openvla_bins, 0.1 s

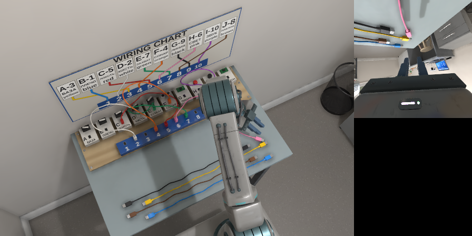R 321 41 1373, 72 53 45, 46 -85 27, 22. Base. Camera 1358, 1 -43 -90

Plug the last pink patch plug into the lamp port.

130 133 138 119 123 120 50 128 128 128
